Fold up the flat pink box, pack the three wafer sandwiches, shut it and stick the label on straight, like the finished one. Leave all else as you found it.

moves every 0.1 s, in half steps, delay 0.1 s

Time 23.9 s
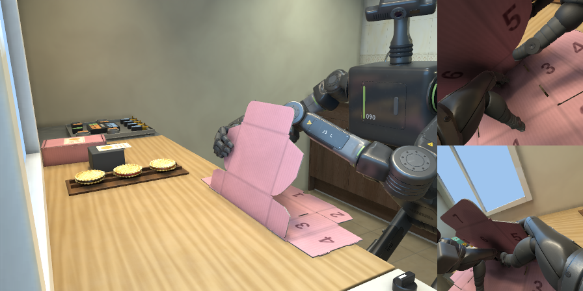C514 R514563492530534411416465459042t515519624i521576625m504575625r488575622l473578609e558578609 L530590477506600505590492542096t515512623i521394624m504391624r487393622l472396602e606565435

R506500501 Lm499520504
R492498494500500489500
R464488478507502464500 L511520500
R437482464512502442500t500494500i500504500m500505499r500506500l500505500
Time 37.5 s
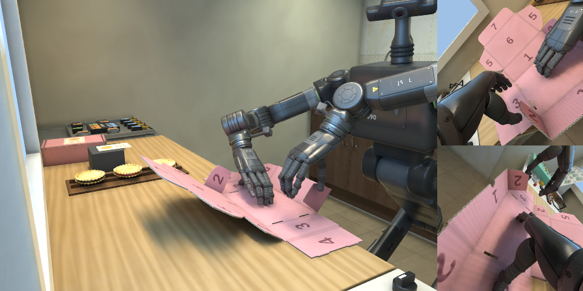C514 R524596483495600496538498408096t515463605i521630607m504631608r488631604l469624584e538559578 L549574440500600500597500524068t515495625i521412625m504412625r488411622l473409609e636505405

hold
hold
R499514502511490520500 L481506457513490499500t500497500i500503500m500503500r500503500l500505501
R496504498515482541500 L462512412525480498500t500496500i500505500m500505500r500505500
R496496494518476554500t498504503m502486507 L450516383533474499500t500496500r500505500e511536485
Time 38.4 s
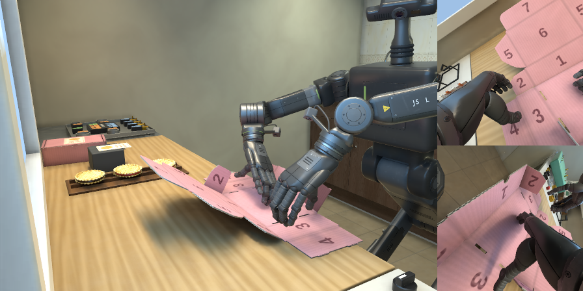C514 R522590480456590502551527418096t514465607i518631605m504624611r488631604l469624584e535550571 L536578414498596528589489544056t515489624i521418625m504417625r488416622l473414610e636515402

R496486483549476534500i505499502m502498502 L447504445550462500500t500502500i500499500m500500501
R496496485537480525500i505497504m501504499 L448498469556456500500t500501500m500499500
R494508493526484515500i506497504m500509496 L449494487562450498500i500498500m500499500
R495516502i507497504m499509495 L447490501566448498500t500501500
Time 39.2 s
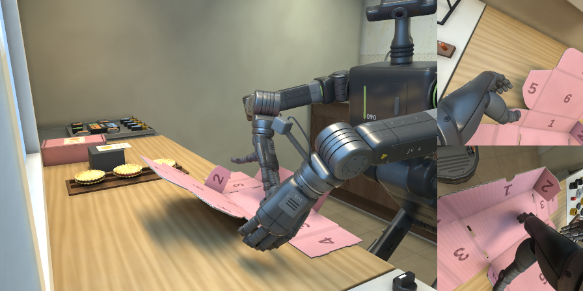C514 R520584476440579511557553437096t515464607i517631606m504630608r488631604l469624584e535542559 L514575408461547579552440561057t515489624i521417625m504417625r488416622l473414610e620531409

Ri510496504 L452490516566448498500
Ri511496503 L448492519568448499500
L452490521561452500500
Ri512496503 L470482535545466502500
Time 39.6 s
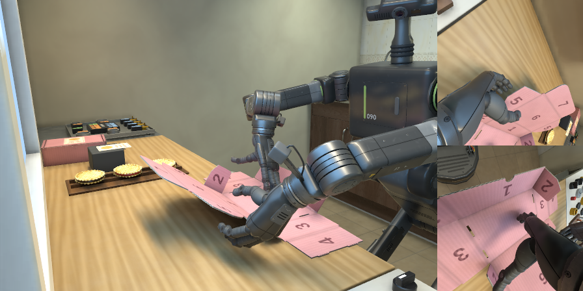C514 R520584476440579511557552437096t515464607i517630607m504630608r488631604l469624584e535542559 L503572411434511574533415541057t515489624i521417625m504417625r488416622l473414610e617536412

Ri512496503 L490470548521484507500
Ri513496504 L514464548496502515500
L529462539476514525500
Ri513495504 L541460531466522533500l499499500
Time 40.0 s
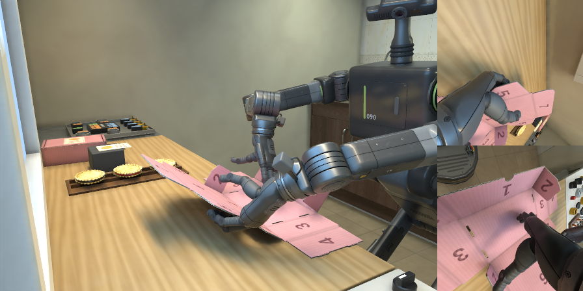C514 R520584476440579511557552436096t515464607i519630606m504630608r488631604l469624584e535542559 L502567418427498569535413535057t515489624i521417625m504417625r488416622l473414610e624535407

Ri514495504 L545464526463526536500l499499499
L546464524460526537500
L547464527460526537500l500500499
Ri514495503 L551466528458524537500l500501500
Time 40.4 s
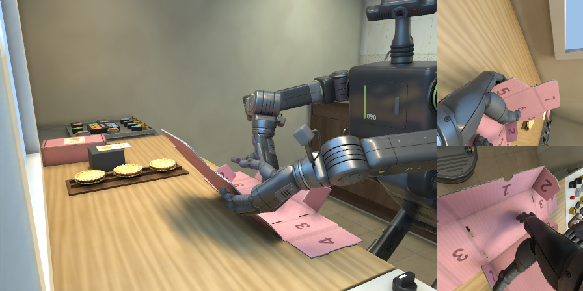C514 R520584475440579511556552436096t515464607i520630607m504630608r488631604l469624584e535542559 L511560424440501580561436547057t515489624i521417625m504417625r488416622l472413609e635538402

L556474531455522535500
R497524512508498506500i514495503 L558480531452520532500l501502501
R496526514506498502500i514495504 L561486535450518531500
R495530517502498496500 L562488537450516531500
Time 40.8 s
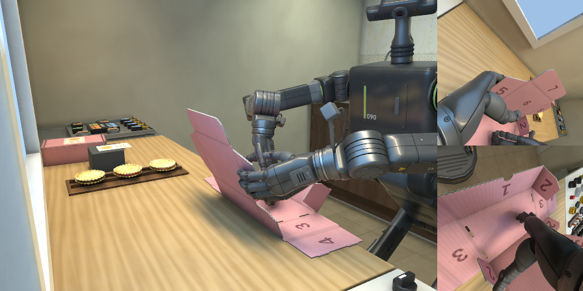C514 R520584475440580510557551435096t515464607i521629607m504630608r488631604l469624584e535543560 L523555430450515586579468552057t515489624i521417625m504417625r488416622l472414609e646541399

R494534519499498493500i514496504 L559488536453516528500
R495536517495498491500 L539490525469510517500l501501500
R495536517495498491500 L515494506489504506500
R495536517495498491500i514494503 L492504477507500488500
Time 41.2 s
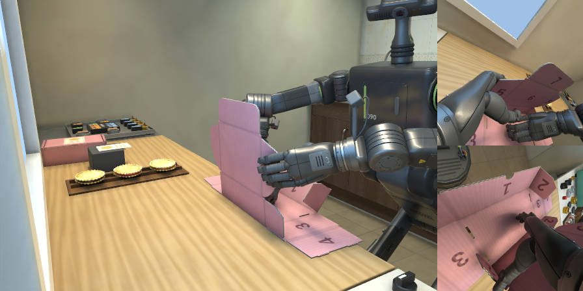C514 R519587476448585502561539431096t515464607i521630607m504630608r488631604l469624584e535547566 L532554435454531583587495550057t515489624i521417625m504417625r488416622l473415609e653540397

R496534515498498490500 L482516451516498472500t500503500i500497500m500497500r500498500l500498500e477496503
R497530512509500489500 L484530450519494465500t500509500i500492500m500491500r500492500l500494499e475486502
R496530509519504486500 L490546463518492462500t500513500i500488500m500487500r500487500l500490498e480482502
R495528507522506483500 L495556476519488460500r500490500
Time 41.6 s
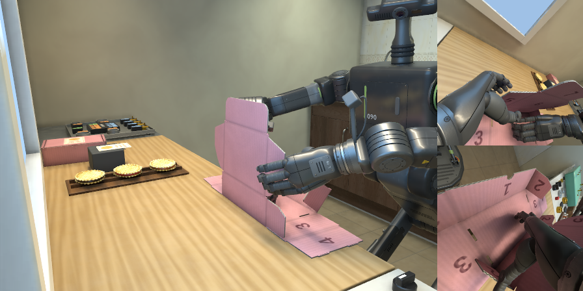C514 R519588478455589501562533429096t515463605i526630607m504630608r488631604l469624584e535548565 L531558427457530585583475550068t515495625i521412626m504411626r488411622l473411609e649539398

R497528507523508482500 L498558480517488460500
R497528507526508481500t500502502i507495503 L500560480517486460500l499497499
R499526508525506482500t499502502 L499556482516488463500
R499526508524506484500i503495504 L498536488508492475500
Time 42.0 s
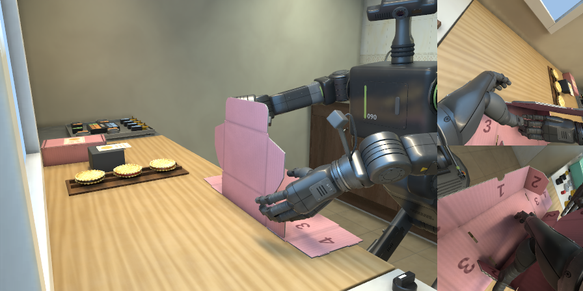C514 R519588478467593516561534429096t516463605i527630607m504630608r488631604l469624584e536545557 L531570423458530586568448552083t515503624i521405626m504404625r488404622l472404606e646537398

R499526508522506485500t498502503i502495504
R499524508517504490500i500496504 L499500502499500497500
Rt497503503i498496503m501500502 L499498502500500500500
Ri497497502 L499498502
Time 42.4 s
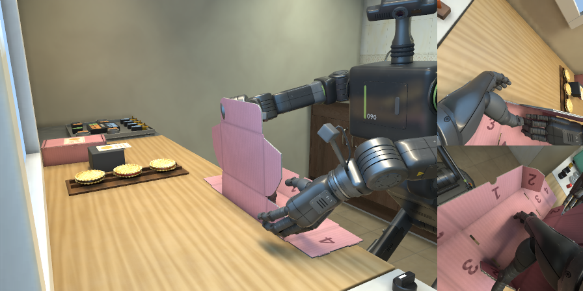C514 R519588478476593527561536429096t517463606i529629609m503630606r488631604l469624584e538544552 L531573421459531586563442552083t515503624i521405626m504404625r488404622l472403606e644537399

R499526508506498501500t496503502i497497502m502500503
Ri496498501
Ri495498500m503500503
Rt496503502i497499500m503500503
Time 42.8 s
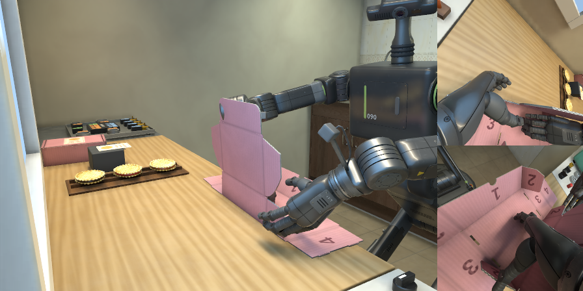C514 R519588478476594526562535430096t516463606i525627609m503630607r488631604l469624584e538544552 L531573422458531586563442552083t515503624i521405626m504404625r488404622l472403606e644537399

Ri497501499 L511500511
Rt495503502i498503498 L532502527
Ri498503498m503500504 L550500541496498498500
L555500543494498498500e551472487
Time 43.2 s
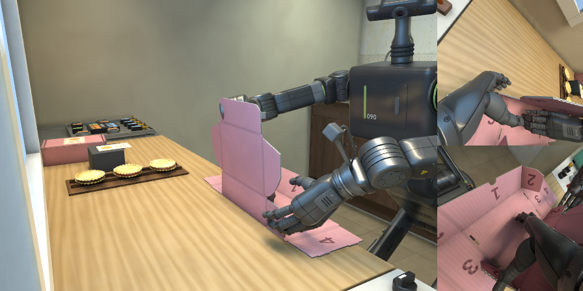C514 R519588478476594526561535429096t515463606i521629608m503630607r488631604l469624584e538544552 L536574426458532585562442552083t515503624i521405626m504404625r488403622l472403606e650535397

Rt496503503m503500504 L549498549493500495500
L539500556493500495500
Rm504500503 L525502563492496494500
Rt496503503 L510504567492490494500r499502500
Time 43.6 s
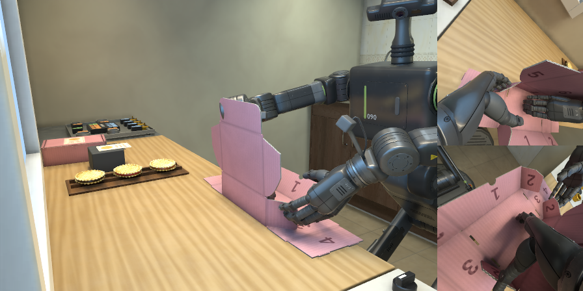C514 R519588478477594526561535429096t515463606i521629607m504630609r488631604l469624584e537544552 L544574436458537583560443556084t515503624i521405626m504403625r488403622l472403606e656530396

Rm504500502 L492504570492486494500
L477504569493484495500m500501500
L467502562493484495500
L459500550495484496500
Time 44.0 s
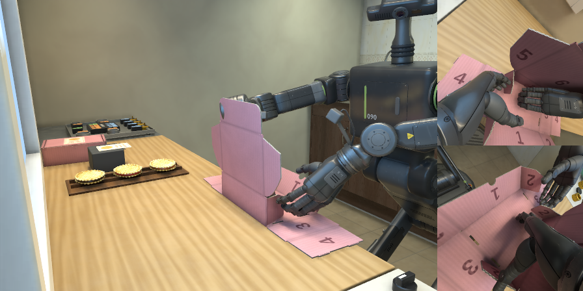C514 R519588478476594526561535429096t515463606i521629607m504631609r488631604l469624584e537544552 L541575449451543576552445565084t515503624i521403625m504404625r487404622l472403606e648526397

L456500538495486496500e444498515
Rm504500502 L457500529495488496500e445496518
Rm504500501 L464498519496490498500i500501500e456494516
Rt497504502 L475500509498494499500e474498511
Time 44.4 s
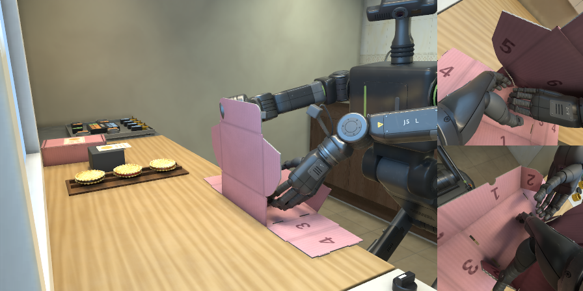C514 R519588478476594526561535429096t515463606i521629607m504631608r488631604l469624584e538544552 L533575455446546570545446571083t515503624i521405625m504404625r487404622l472403606e637525401

L501500494500500500500
L534498476504510502500
L555494458507516505500
Rm503499503 L556492446508518506500i501499500
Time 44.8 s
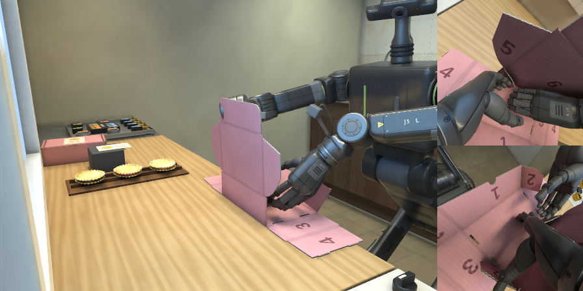C514 R519588478476594526561535429096t515463605i521629607m504631607r488631604l469624584e538543552 L538574451448544573549445568083t515503624i521405625m504404625r487404622l472403606e644525398

Rt497505504m503499503 L550490434506518507500t500505500i501494500m500495500r501494500l500496498
Rm503499503 L542488427501518507500i500493500
L545494435486514512500i500496500e571492491
Rt498505504 L556504455467508516500r500499500e577490494
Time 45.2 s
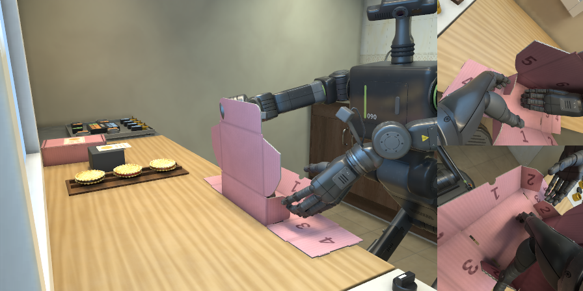C514 R519588478476594526561535429096t515463605i521629607m504631608r488631604l469624584e538543552 L548573437454542578559448562094t515508624i521399625m504399625r488398622l472400604e659525396

Rm503499503 L568512473454502522500e581504498
L577516478446500525500e592534503
Rt498505505e502502496 L581518478443498528500e607550509
L583518474440498529500e608548518
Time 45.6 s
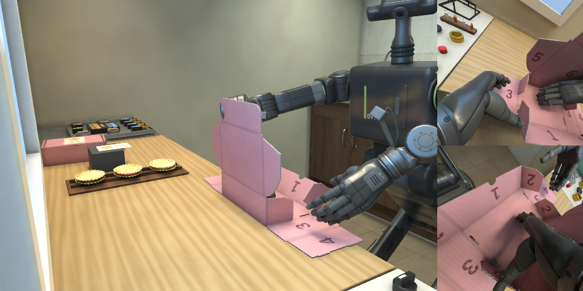C514 R519588478476594526561535429096t515463605i521629607m504630608r488631604l469624584e537543552 L563576431447559561565482574094t515508624i521399626m504399625r488398622l472399604e678530396

L576516476443498528500e597530522
L566516478449498524500e579514523
L562516481451498523500
Rm504499503 L557520483452500521500
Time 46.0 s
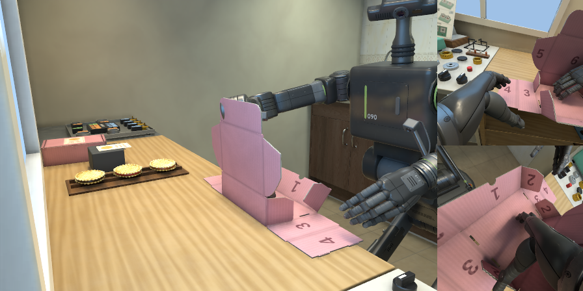C514 R519588478476594526561535429096t515463606i521629607m504630608r488631604l469624584e537543552 L577580426435566536563521575094t515508624i521399626m504399625r488398622l472399604e695533400

L551524487451500523500
L545528491451500523500
Rt497505503 L539540495446500525500
L530558500438500528500
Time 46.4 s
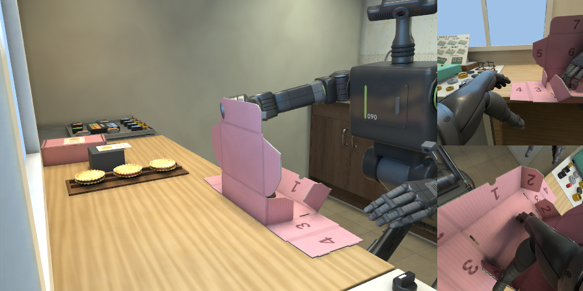C514 R519588478476594526561535429096t515464606i521629607m503630608r488631604l469624584e537543552 L587585422424564513556554562094t515508624i521399626m504399625r488398622l472399604e700533403

Rm505499503 L514578513432500532500
Rt498505504 L494592524431500534500
L478598530432498532500e402624501
L474598530437498530500e404620516
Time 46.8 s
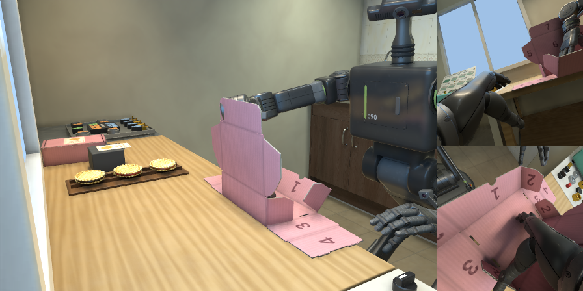C514 R519588478476594526561535429096t515463606i521629607m504630608r488631604l469624584e537543552 L588602425412546487541587529094t515508624i521399626m504399625r488398622l472399604e686552401

L478576525451498523500
L487544516470500513500
Rt498506504 L493516506
L496504500497500501500
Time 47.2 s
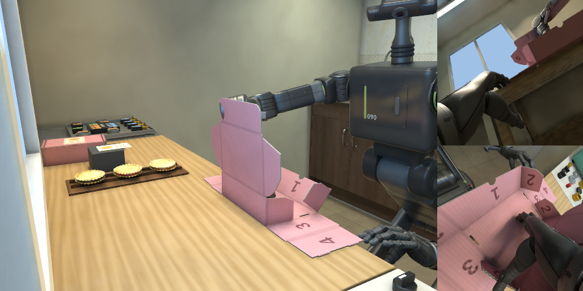C514 R519588478476594526561535429096t515463606i521629607m504631608r488631604l469624584e537543552 L585612428408531477530595507094t515508624i521399626m504399625r488398622l472399604e676565404

hold
hold
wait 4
L496500498
hold
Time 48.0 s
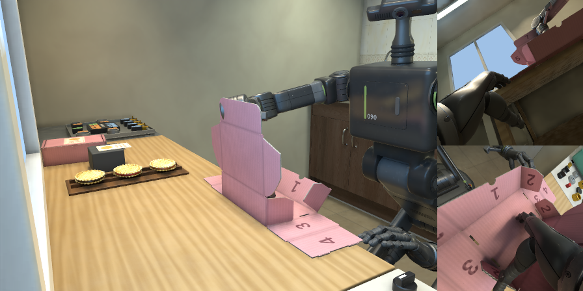C514 R519588478476594526561535429096t515463605i521629607m504631608r488631604l469624584e537543552 L585612428408531477530595508094t515508624i521399626m504399625r488398622l472399604e676565404

Rm504499502
hold
Li500499500m500499500r500499500
L480498496498494504500t500501500l500499499
Rt498506505 L456496486496486509500m500499500
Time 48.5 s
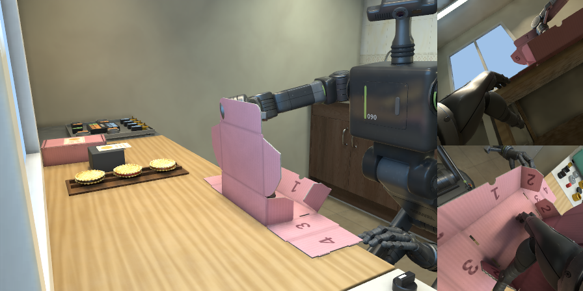C514 R519588478476594526561535429096t515463605i521629607m504631608r488631604l469624584e537543552 L584612427408530476529595508095t515508624i521398625m504399625r488398622l472399604e675565405

L442488482495480511500
Rm505499503 L448476484497480507500
L462454497500484500500
L475434507504486491500e500472485
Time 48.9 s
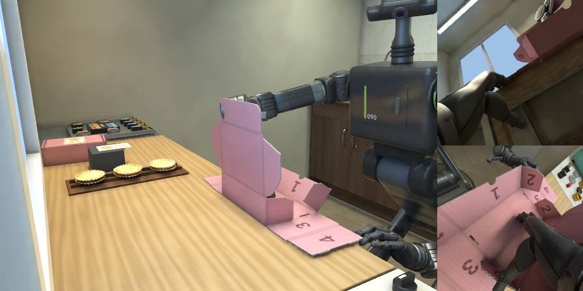C514 R519588478476594526561535429096t515463606i521629607m504631608r488631604l469624584e537543552 L574607424410525464523597509095t515509624i521398626m504398625r488398622l473402605e669569406

L482420516509490480500
L481416524514492473500
L480416533521494472500m500498500
L478422541531498472500
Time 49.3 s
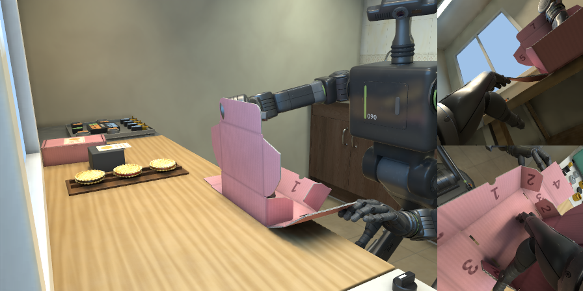C514 R519588478476594526561535429096t515463606i521629607m504630608r488631604l469624584e537543552 L571592428418542461537591520095t515509624i521399626m504398626r488398622l473402605e672561402

L480428548541500476500i500498499e481472488
L480434552546500478500m500501500
L479446559541492491500m500501500
Rm504499503 L480464563531478504500i500498500
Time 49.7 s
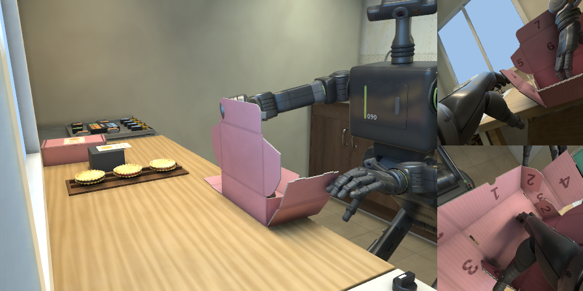C514 R519588478476594526561535429096t515463606i521629607m504630608r488631604l469624584e537543552 L568579438425561475547576545096t515509624i521398625m504398626r488398622l473402605e665558401

L476480557521470511500i500498500
L470480546515472504500e395560553
L460478528508482491500e411522536
Rt498506505 L451472514504494476500i501500500e426490516
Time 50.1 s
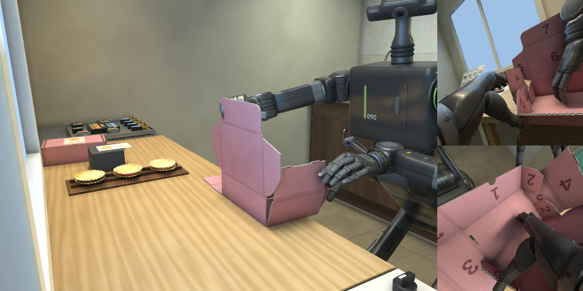C514 R519588478476594526561535429096t515463606i521629607m504631608r488631604l469624584e537543552 L563575448428563470536571561096t515509624i520397625m504398626r488398622l473402605e646569409

L447476501497506471500i501500500e449472502
R501528509 L447482497491512470500e464466493
L455490498489518476500t502498501e481466488
L465496505490526478500e499466482
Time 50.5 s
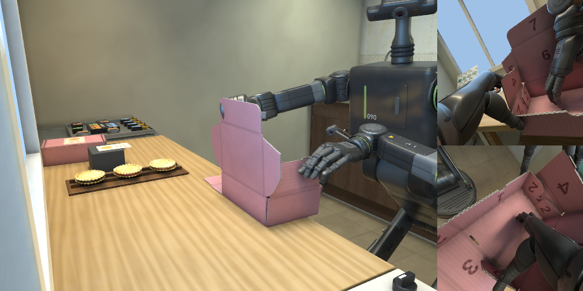C514 R519588478476594526561535429096t515463606i521629607m504631608r488631604l469624584e537543552 L554572448440574471553564555096t513511623i521399626m504398626r488398622l473402605e638563409

L475500509493532480500r500502500l499498499e514466478
L477502512495534481500t502492502i500501500m500502500r500504500l499500500e518466477
L479504513498534480500i501502501r500505500l500501500e518466479
L479508513499534478500e514466482
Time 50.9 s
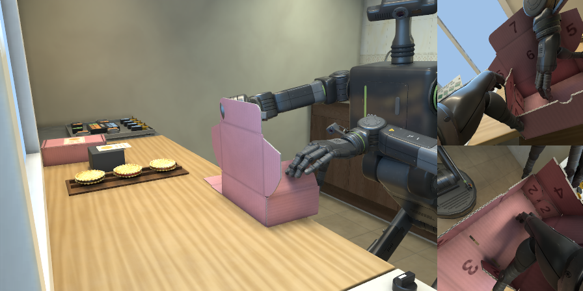C514 R519588478476594526561535429096t515463606i521629607m504630608r488631604l469624584e537543552 L550572450445582481572557538095t512511623i520401626m504399626r488401622l473404606e641557405

L480510511502532475500i501499500e509464484
L481512509503528473500t503491503i501501500m500503500r500502500l499499500
L482514507504526469500
Rt498507504 L482516507505526467500i501502500r500502500
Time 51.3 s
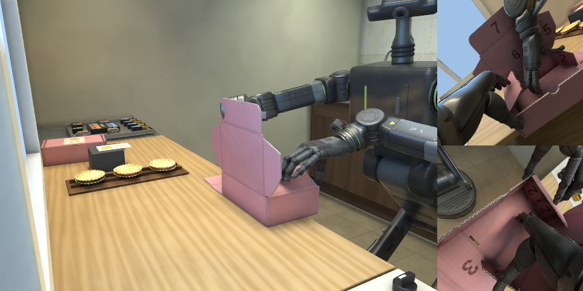C514 R519588478476594526561535429096t515463606i521629607m504630608r488631604l469624584e537543552 L548575452459591492588542523091t513508624i519402626m504402626r488404622l473405607e641550402

L483518504505522467500t502494502i501500500
L487518501506518466500t502496501
L490518498507512468500t502497501i501499500m500499500
Rt498506505 L493516497507508475500t501498501i501499500
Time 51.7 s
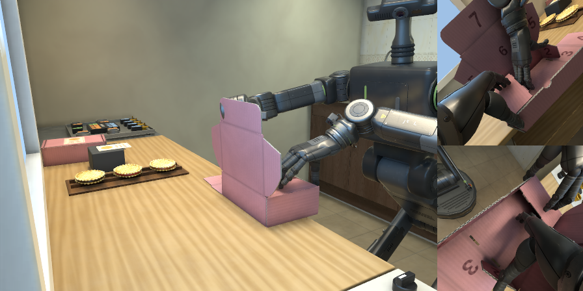C514 R519588478476594526561535429096t515464605i521629607m504631608r488631604l469624584e537543552 L547577453479598500597521512091t515508624i520402626m503402625r488405622l472404607e638544402

L495514496504504485500i501498499
Lt499498501
hold
Lt499499500
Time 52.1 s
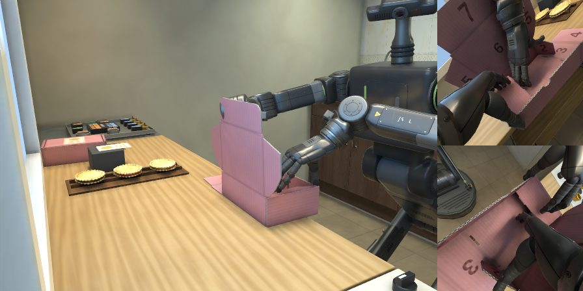C514 R519588478476594526561535429096t515463606i521629607m504631608r488631604l469624584e537543552 L546578452484599502598516511093t516509624i521400625m504401625r488404621l472404607e637543402

hold
L496510500502498496500
L491512507505488489500
Rm505498503 L483516514510478482500e457498519
L479520519513472480500e449498524
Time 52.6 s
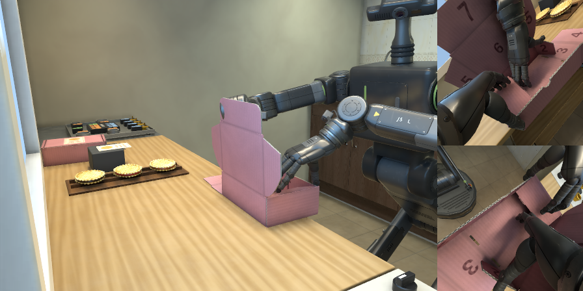C514 R519588478476594526561535429096t515463606i521629607m504631608r488631604l469624584e537543552 L546578453487599503598513515093t515509624i521400625m504401625r488404621l472404607e633543404

L479524519518470479500
L483524514521470476500
L490522509523476477500
Rt499506505 L503522499520492478500
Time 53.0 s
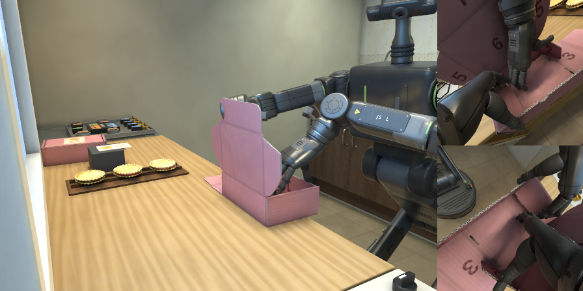C514 R519588478476594526561535429096t515463606i521629607m504631608r488631604l469624584e537543552 L543580457498599513594497533096t513512623i521400625m504401625r488403621l473403606e626543408

L515522489517512481500
L528520479510538487500
L536514472503556493500
L536510467502568496500
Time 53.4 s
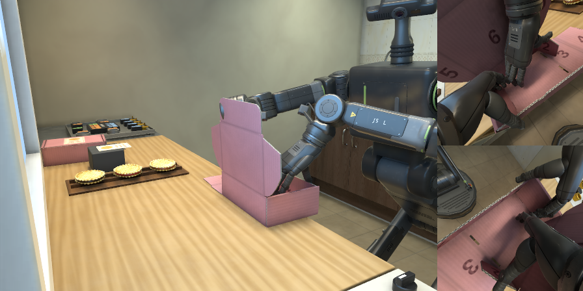C514 R519588478476594526561535429096t516463606i521629607m504631608r488631604l469624584e537543552 L546582456510597520597487518093t516508624i521400625m504401625r488405621l475402605e631544405

L528510464500566496500t500494502i500504501m500502500
Rm505497503 L517512466496556498500t500489502i499506501m500504500
Rt497507505 L507512468490546502500t500488502i499506501r499502500l497504502
L498514469488538503500t496489502i500504501
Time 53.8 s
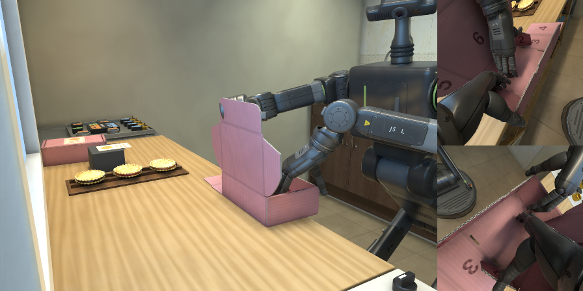C514 R519588478476594526561535429096t516463606i521629607m504631608r488631604l469624584e537543552 L551582451517598512596487476085t520504625i521404626m504404625r488405621l475402605e635544403

L494516469485536504500t497489501i500504500m500503500l497501500
L494514469485534504500t499494500l497499500e498492499
L495512472485534504500i500502500r499502500l497503502
Rm505497504 L496508474488536503500t500497499i500502500m500502500l498505503
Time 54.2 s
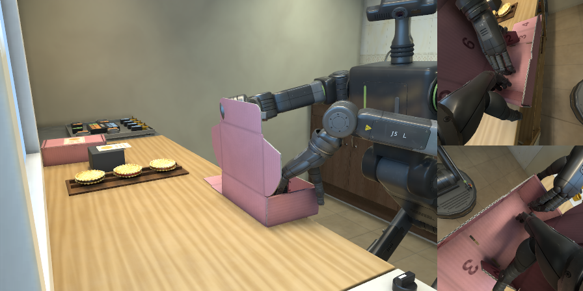C514 R519588478476594526561535429096t515463606i521629607m504631608r488631604l469624584e537543552 L550584445513599499587488453068t516492627i521409626m504407625r488406621l474402606e634543403

L494508478492538503500t500497499i500503500m500502500l498499500
L494506478496538500500m500503500r499503501l499501500
L494506478498538499500t500497499i500504499m500504499l499502501
L493506480498538499500t500496499i500504499m500505499l499502501
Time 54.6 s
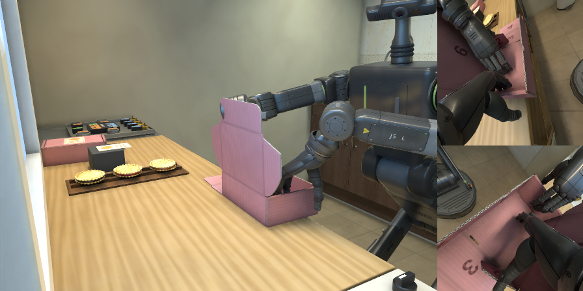C514 R519588478476594526561535429096t515463606i521629607m504631608r488631604l469624584e537543552 L549584441509599491572487432063t516488626i521412626m504409625r488406621l473406608e632543404

L493506482498538499500t500495499i500505499m500506499r499501500l499502501
L494504484499534497500t500493499i500508500m500509500r500501500l499501500
L494506489499526497500t500493499i500509500m500511500l500501500
L496508494496516498500t500494499i500511500m500511500r500501500l500501500
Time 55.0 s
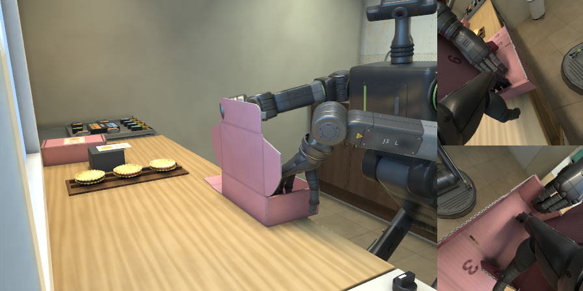C514 R519588478476594526561535429096t515463606i521629607m504631608r488631604l469624584e537543552 L547584439506599490553488416053t516482624i521414626m504412625r488408622l473410609e627544407

L497510497496508498500
L498510499r500501500
Rm505496504 L498512499499502497500r500501500
L497512501t500495499i499510499m500509499r500501500
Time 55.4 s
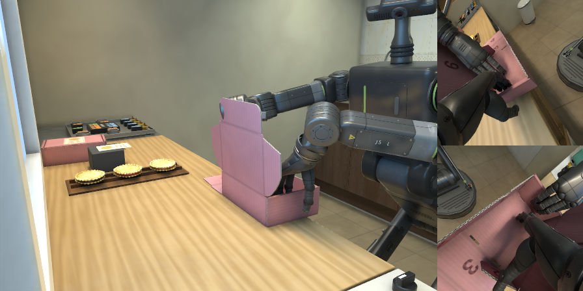C514 R519588478476594526561535429096t515463606i521629607m504631608r488631604l469624584e537543552 L546585440505599489547488413043t516477624i521419626m505419625r488409622l473414610e626544408

L495514502497502497500t500495499i499510499m500509499r500501500
L494514504497502497500t500494499i499509499m500508499r500501500
L495514502496502498500t500496499i500508499m500507499r500501500
Rm505496504 L497514503496502498500t500496499i500507499m499505500r500501500
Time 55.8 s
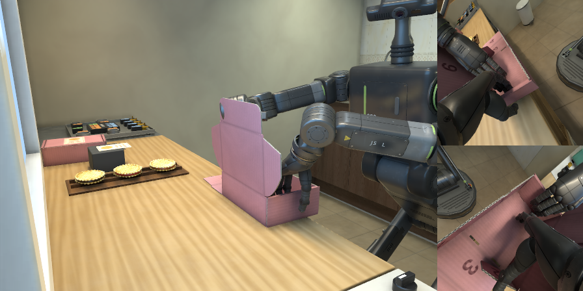C514 R519588478476594526561535429096t515463606i521629607m504631608r488631604l469624584e537543552 L544586442506599489545488412030t516472623i521427625m505427624r488410622l473414610e624544409

L497514503t500496499i500506499m499505500r500501500
L497514503499502497500t500497500i500505499r500501500
L497512503t500497500i500504500m500503500r500501500
Rm504496504 L497512503t500496500i500504500m500503500r500501500
